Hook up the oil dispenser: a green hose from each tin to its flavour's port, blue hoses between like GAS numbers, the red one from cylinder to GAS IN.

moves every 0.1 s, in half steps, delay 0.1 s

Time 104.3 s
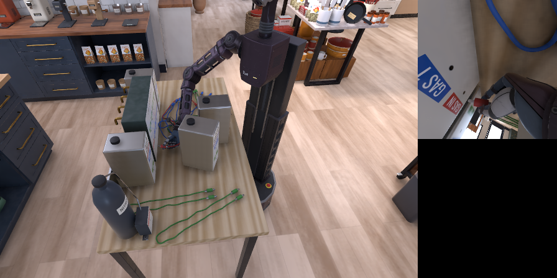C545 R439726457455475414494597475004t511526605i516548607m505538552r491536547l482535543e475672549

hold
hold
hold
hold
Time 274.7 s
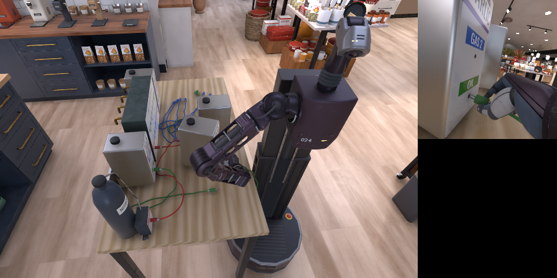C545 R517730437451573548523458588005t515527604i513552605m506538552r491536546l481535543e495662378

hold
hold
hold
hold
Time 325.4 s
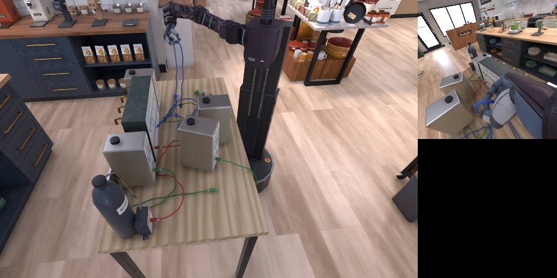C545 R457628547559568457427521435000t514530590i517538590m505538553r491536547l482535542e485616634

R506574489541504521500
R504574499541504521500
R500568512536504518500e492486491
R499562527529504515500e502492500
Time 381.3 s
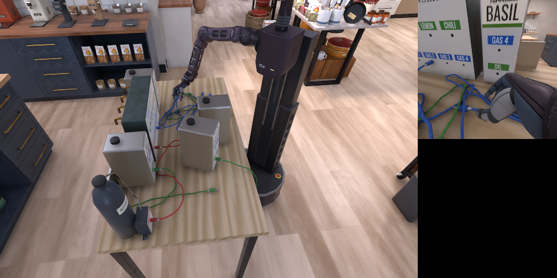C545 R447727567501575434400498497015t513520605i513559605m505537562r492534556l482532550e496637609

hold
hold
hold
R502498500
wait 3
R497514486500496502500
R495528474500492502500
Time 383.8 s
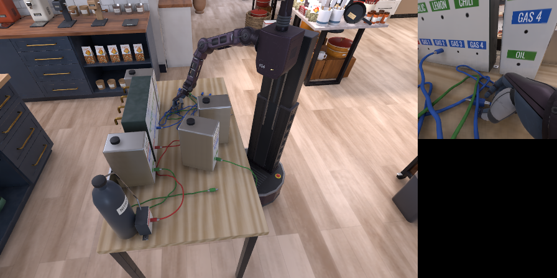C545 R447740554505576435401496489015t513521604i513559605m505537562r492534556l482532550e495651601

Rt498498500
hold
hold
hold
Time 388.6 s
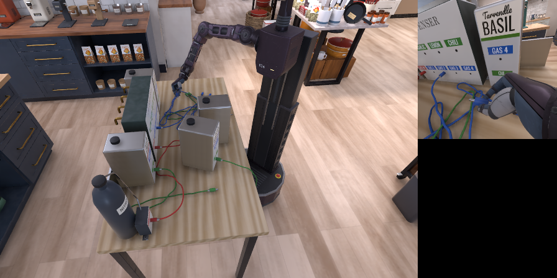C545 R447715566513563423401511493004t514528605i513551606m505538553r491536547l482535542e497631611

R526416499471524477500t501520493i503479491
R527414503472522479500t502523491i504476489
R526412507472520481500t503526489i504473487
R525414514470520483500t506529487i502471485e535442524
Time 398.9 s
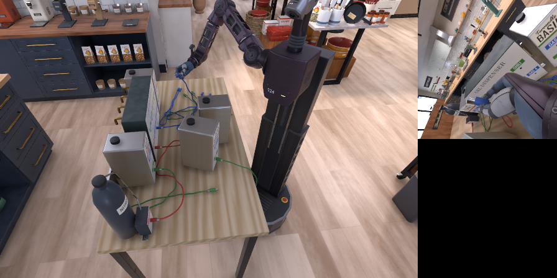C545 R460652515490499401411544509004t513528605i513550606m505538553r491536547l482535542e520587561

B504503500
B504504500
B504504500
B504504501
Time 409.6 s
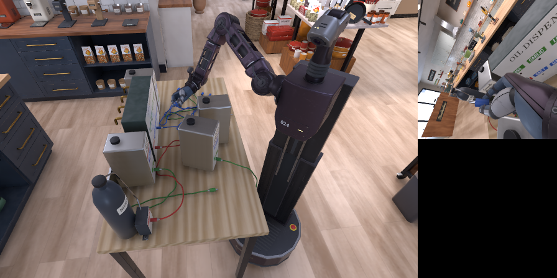C545 R463653453496500400410543503004t510528605i513550606m505538553r491537547l482535542e519587503

R525502481506482509500
R529502480508476509500
R531502480508474509500
R529502482508472509500
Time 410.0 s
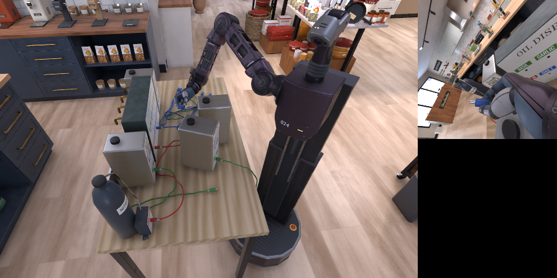C545 R469653450509504400408538493004t510528605i513550606m505538553r491537547l482535542e519587503

R524502487508474509500
R519502490510476508500
R513500493509480506500
R511500494505484505500
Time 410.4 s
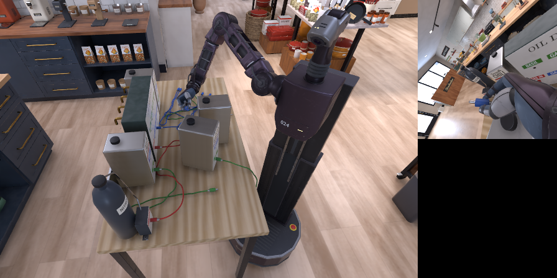C545 R474654448526511404408533479004t510528605i513550606m505538553r491537547l482535542e517586501

R507500497503490504500
R504500497502494502500
hold
R501498496
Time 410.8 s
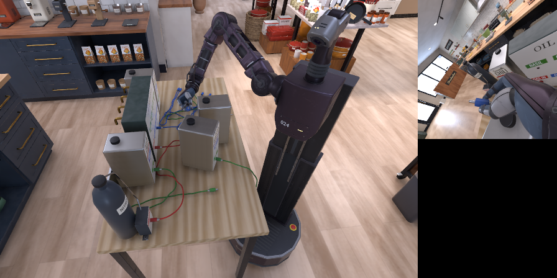C545 R475654448532513406409532474004t511528605i513550606m505538553r491537547l482535542e516586500

hold
hold
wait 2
B498502500
B491510500
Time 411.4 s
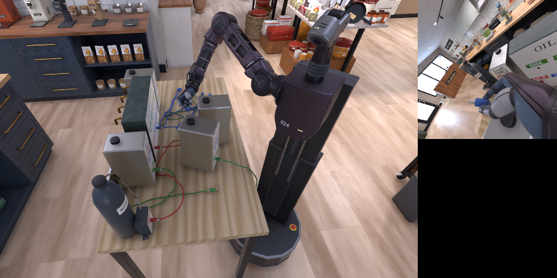C545 R475654448532513406409532474004t511528605i513550606m505538553r491537547l482535542e516585500

B482520499
B473530499
B466538499
B461543499
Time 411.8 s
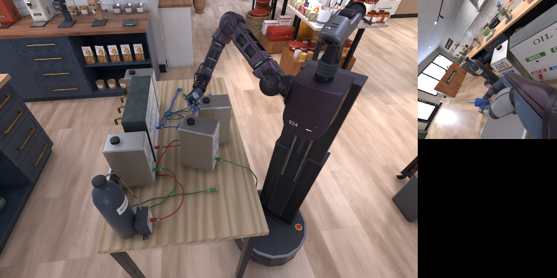C545 R488654448532513406409532474004t511528605i513550606m505538553r491537547l482535542e527585501

B459546499
B459546499
B462543499
Rt505521493i504478491 B466538499
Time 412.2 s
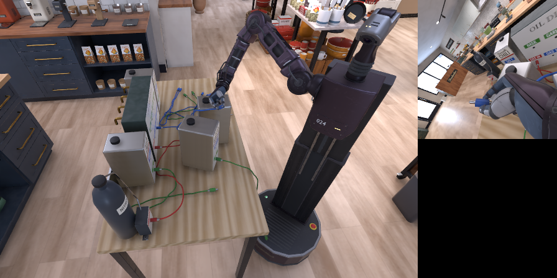C545 R514654451531513406409532474004t510528605i513550606m505538553r491537547l482535542e552585502

Rt505518494i503480492 B472530499
Rt506520493i504478491 B481521499
Rt505517495i502481493 B491510499
Rt506516495
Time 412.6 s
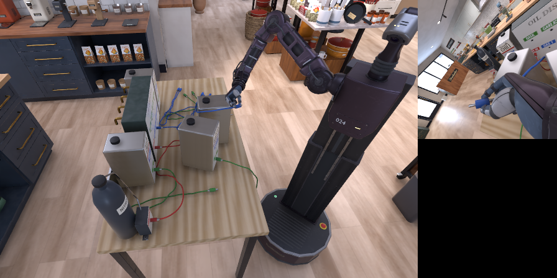C545 R531654452531513406409532474002t507530604i516550607m505538553r491537547l482535542e570586503

Rt508518494i504479492
Rt508516495i504481493
Rt507517495
hold
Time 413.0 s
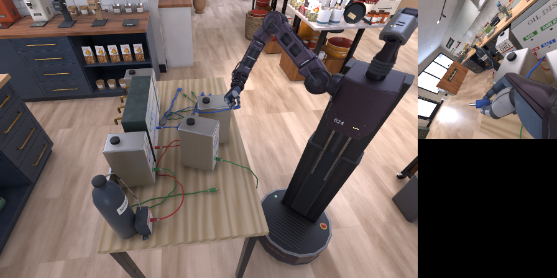C545 R529654452531513406409532474003t508529604i514551607m505538553r491537547l482535542e571586503

hold
hold
hold
hold
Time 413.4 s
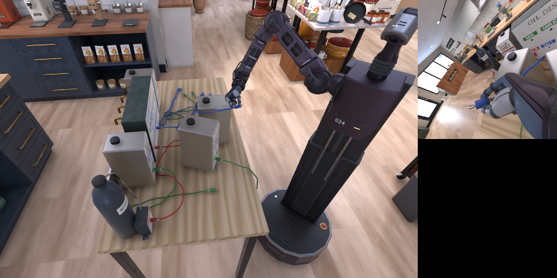C545 R530654452531513406409532474001t507530604i519550607m505538553r491537547l482535542e571585503

hold
hold
hold
hold
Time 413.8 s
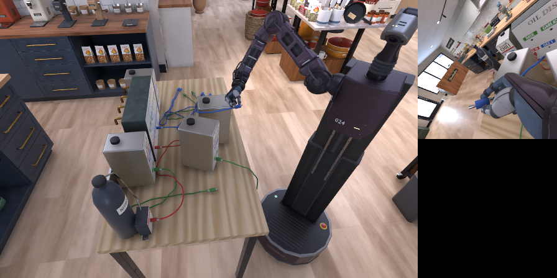C545 R530654452531513406409532474001t507530604i519550607m505538553r491537547l482535542e571585503

hold
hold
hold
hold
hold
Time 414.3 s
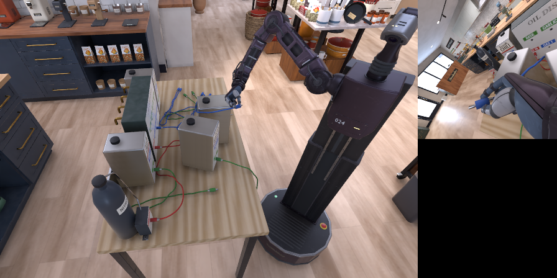C545 R530654452531513406409532474001t507530604i519550607m505538553r491537547l482535542e571585503

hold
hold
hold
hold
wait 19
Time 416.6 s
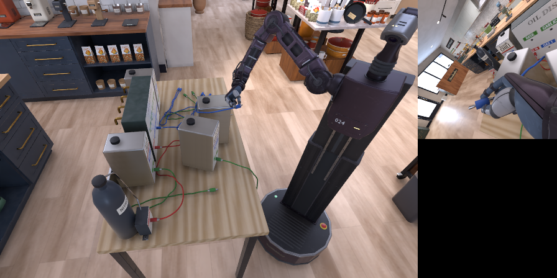C545 R530654452531513406409532474001t507530604i519549607m505538553r491537547l482535542e571585503

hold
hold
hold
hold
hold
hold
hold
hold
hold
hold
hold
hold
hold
Rt508516495
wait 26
Rt509516495
hold
hold
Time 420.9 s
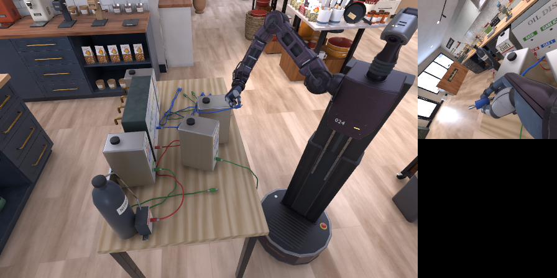C545 R530654452531513406409532474001t507530604i519550607m505538553r491537547l482535542e571585503

hold
hold
hold
hold
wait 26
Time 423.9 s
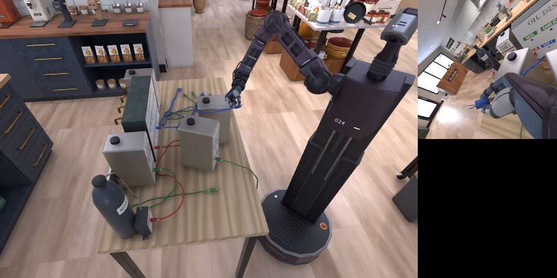C545 R530654452531513406409532474001t507530604i519550607m505538553r491537547l482535542e571585503

hold
hold
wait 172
R503504493502500500500
R506512491504498501500
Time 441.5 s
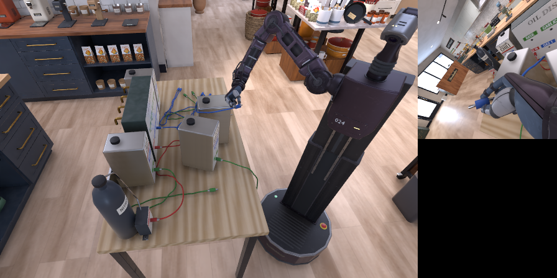C545 R530654452531513406409532474001t507530604i519550607m505538553r491537547l482535542e571585503

R511522484509498502500
R516530479513498504500
R521538472517496503500t508517494i497481492
R524546467519494504500
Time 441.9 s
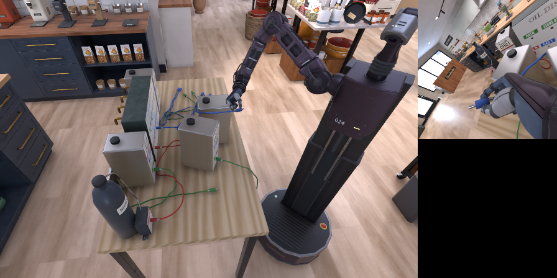C545 R532658449532519407409532475001t507530604i519550607m505538553r491537547l482535542e570586503

R529556458523492504500t509520492i498478490
R531564449525490503500t509522491i499474488
R530566441527488503500t510524489i500471485
R528566436529488501500t512527488i505467483
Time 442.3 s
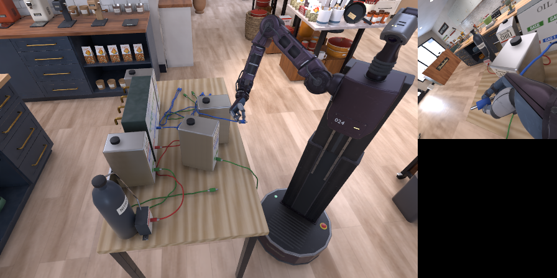C545 R537670442536533413409534475000t503532603i515551607m505538552r491537547l482535542e567590503

R525564430528486499500t513529486i506465480
R522562424526484497500
R516562422526484495500
R513560418527484493500i504475485
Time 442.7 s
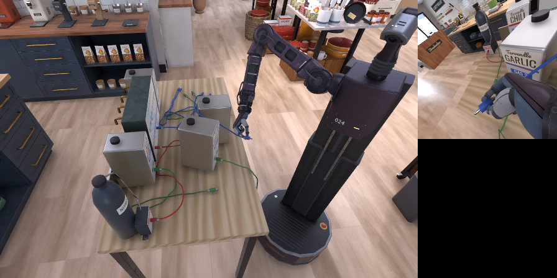C545 R541684430544548424412539473000t495535600i515541604m505538553r491537547l482535542e561600503

R509556417525484491500t510511495i501498500m500499500e445570460
R507554421525484491500t507508496i499502503e448572451
R507552429523488492500i500500501
R504542438519490494500i501498498
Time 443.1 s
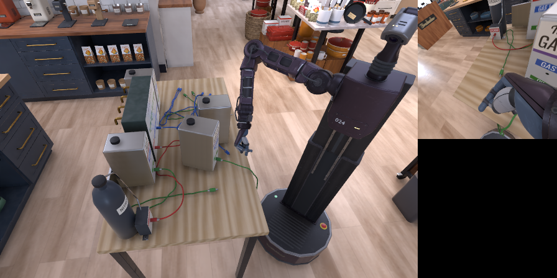C545 R544696414556557440418549470000t509550596i518522594m505540553r491537547l482535542e550615496

R505532450515490495500
R505526460512492498500t502481509i496520511m500497509r500497509l500498508
R505518471510494498500i496520512
R502512479t502483507i497519510
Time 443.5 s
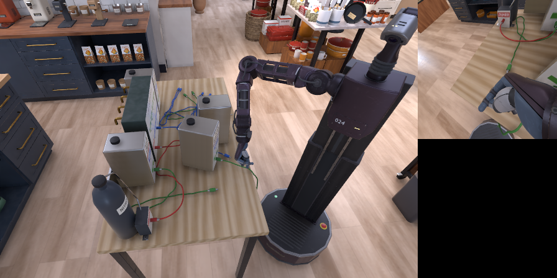C545 R545703404562561451422556471000t510549597i518524595m505539554r492536548l482534544e547631490

R502506489t504492503
R503502495502500500500t504493503m500500501
Rt504492503
Rt504494503i499510504
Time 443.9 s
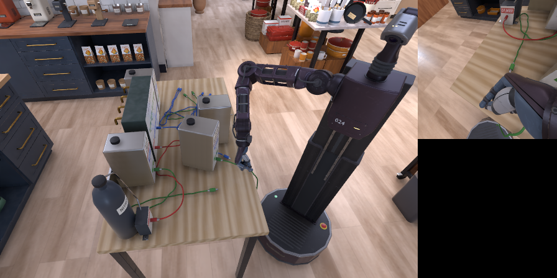C545 R545705402563562453423557471000t507542601i516532601m505537562r492534556l482533550e546635488

Rt504495501i500505502m500500499r500500499l501500499
R502498502i501505502m500500498r500500498l501500498
R502496508498498502500m500500497r500500497
R503490516497498505500m500500497l500500498
R503484528496496509500t503496502r500500498l500500498
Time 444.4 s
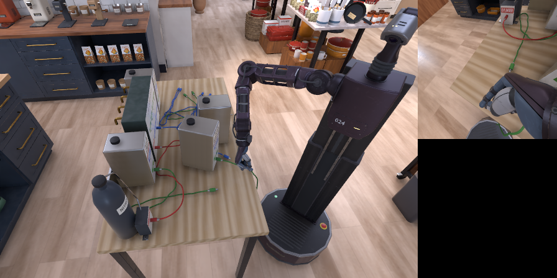C545 R545705402563562453423557471000t508541601i516532601m505537560r492534554l482533549e546634489

R504480540494494511500i501506503m500500498r500501498
R502474555491494516500l500501499
R502470565489494518500l500501499
R502468575490494522500t502497501
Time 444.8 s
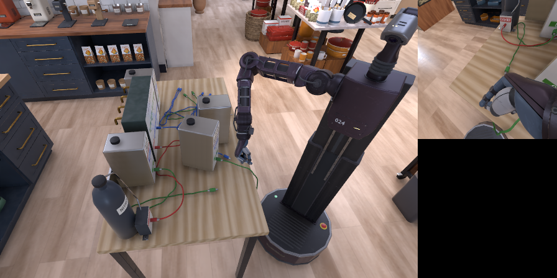C545 R545701410560565453420549466000t508540601i517534602m505537558r492534552l482533547e548623493

R502470583490494524500
R500472586493498526500
R500476586495502525500
R498484586497504527500
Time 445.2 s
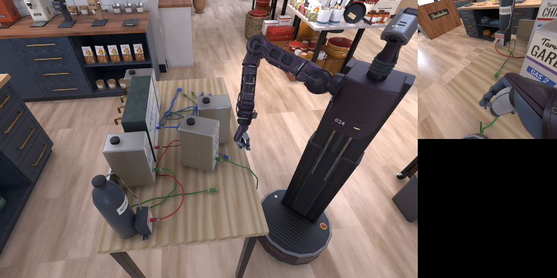C545 R543695427549571450414532460000t508540601i517535603m505537558r492534551l482534546e557608502

R495490589497508529500i501504502
R493494581499510529500
R495498570503510524500
R495500558504510520500t501498501i501502501
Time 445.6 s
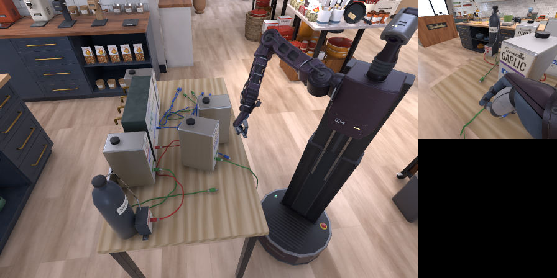C545 R542692444532578446407513465000t508540601i517536603m505537558r492534551l482534546e575608515

R493500548503510518500
R494500534503508514500
R496500523502504508500
R498500511501502504500t502499501
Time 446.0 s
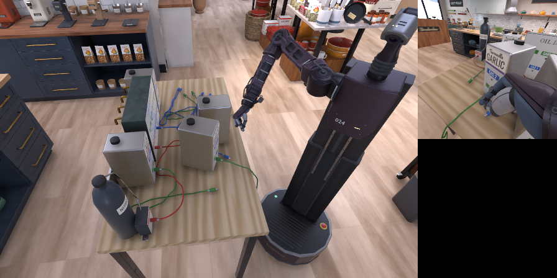C545 R540692455518582446404502471000t508539601i518537604m505537558r492534551l482534546e588611521

hold
hold
Rt502498501i500502501
Rm500500501l500500501
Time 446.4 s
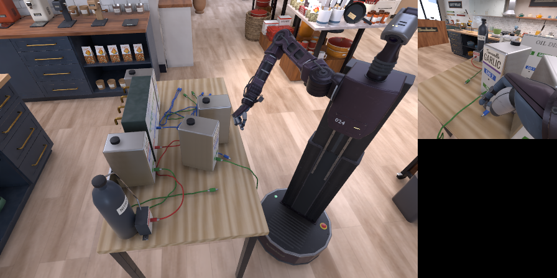C545 R540693457516583446404500472000t508539602i518538604m505537558r492534552l482534547e589611521

Rr500500501
hold
Rm500500501
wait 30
Ri500501500
hold
hold
hold
hold
hold
hold
hold
hold
hold
Rt502500500
hold
hold
hold
Rm500500499
hold
Rr500500499
Rt501500500
hold
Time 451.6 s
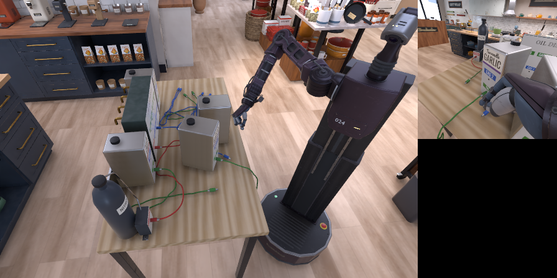C545 R540693457516583446404500472000t508538602i518536603m505537558r492534552l482534547e589611521

hold
Rl501500499
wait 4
Ri501502501
hold
hold
hold
Ri500501500
Rt502500501
Rm500500499
B498502500
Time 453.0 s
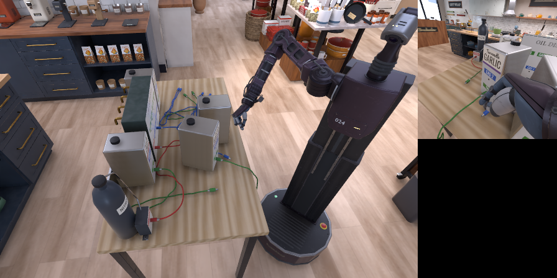C545 R540693457516583446404500472000t508539602i518537604m505537558r492534551l482534546e589611521

B490510500
Ri499500500 B479520500
R510496498 B469530500
B463536500
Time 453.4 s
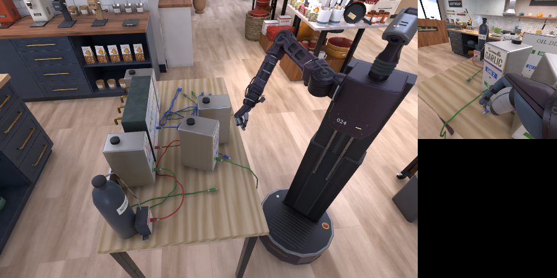C545 R544693457517583446404501472000t508539602i518538604m505537557r492534551l482534546e595611522

B460539500
B462538500
B468532500
B476523500
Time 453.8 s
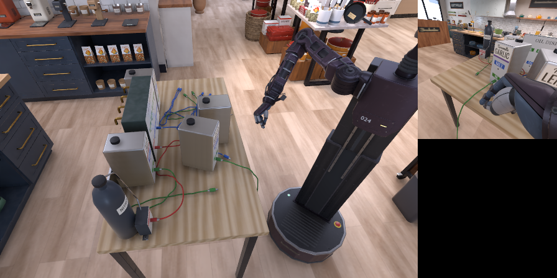C545 R569692460516583446404500472000t508539602i517538604m505537557r492534551l482534546e618611524

B487512500
hold
Ri501500500
hold
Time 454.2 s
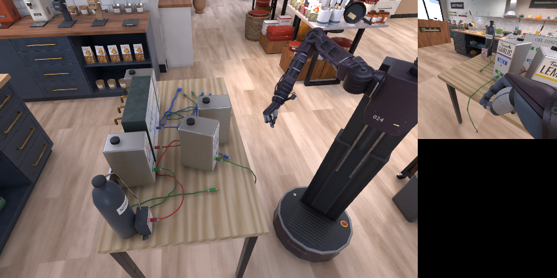C545 R578692461516583446404500472000t508539602i517538604m505537557r492534551l482534546e627612525

hold
hold
hold
hold
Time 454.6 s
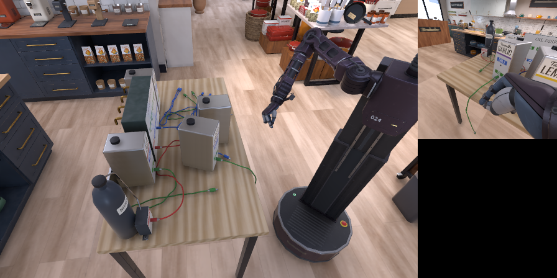C545 R577693461516583446404500472000t508539602i518538604m505537557r492534551l482534546e627611525

Ri499500500
hold
hold
hold
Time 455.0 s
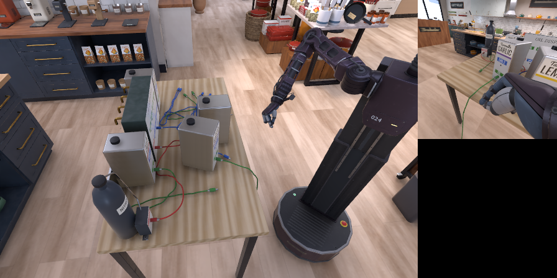C545 R577693461516583446404500472000t508539602i518538604m505537557r492534551l482534546e627611525

hold
hold
hold
hold
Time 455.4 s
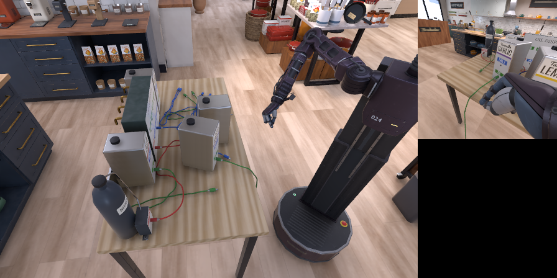C545 R577693461516583446404500472000t508539602i517538604m505537557r492534551l482534546e627611525

hold
hold
Ri501500500
hold
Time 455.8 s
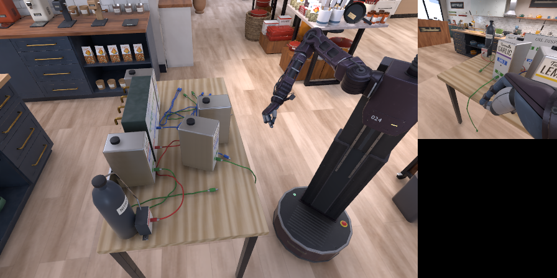C545 R577693461516583446404500472000t508539602i517538604m505537557r492534551l482534546e627611525

R497500496t502498500
R491502496505496503500t502492501i500506502m500500502r500500501l500500501
R482506493511492504500t502484501i499515503m500500504r500500502
R472510491518488507500t501482502i498520503m500500505r500501503l500500502
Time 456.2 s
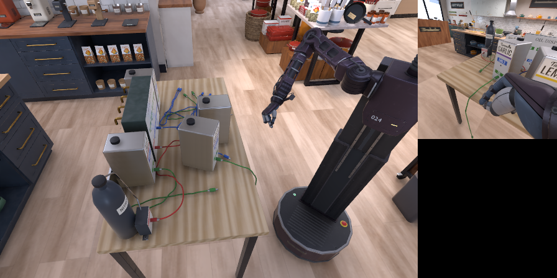C545 R577693461516583447404500471000t509538602i518538604m505537558r492534551l482534546e626611525

R459514489523484512500t501486501i498516501r500500502
R449518487530480517500t501493501i498509500r500500502
R438522485534476520500l500500501
R428526483539472525500i498501499
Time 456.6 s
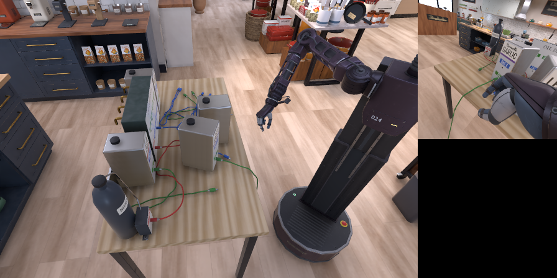C545 R569696460514591462408498460014t510521604i516558606m505536562r492535554l482534548e617611521

R419530481544468530500t501500500r500499501
R415532482545466534500t501500500i498500499l500499501
R413534482544464536500
R415534484542464539500t501500501i498500500
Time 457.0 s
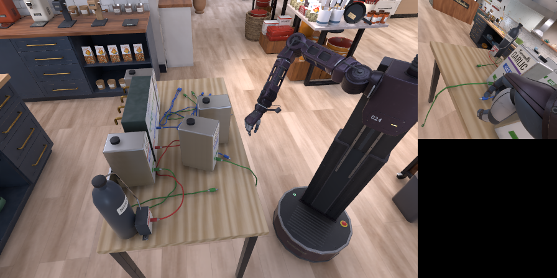C545 R552702458501600492420496440015t511520604i514558605m505537562r492534555l482534549e602614513

R422538484538466540500t501500500i499500500
R433544488533470536500t501500500
R441552491526474532500
R452558493521478526500
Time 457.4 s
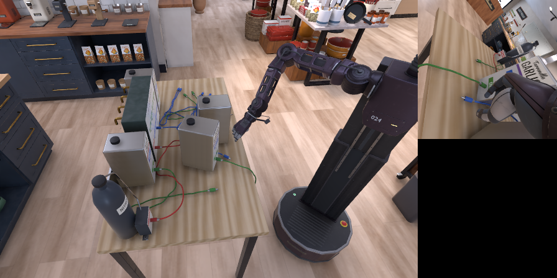C545 R535711456474595516438496422015t512520604i513559605m505537562r492533556l482533550e591622504

R462560493516482521500
R475558495511488516500
R487554496506492511500
R495548497
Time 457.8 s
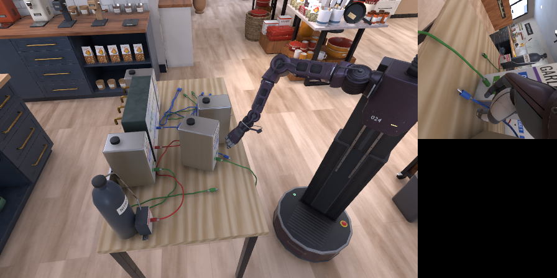C545 R526722455458588522449497414015t513520604i513559605m505537562r492533556l482533550e584630494

R502540498
R502528498
R502518500
hold
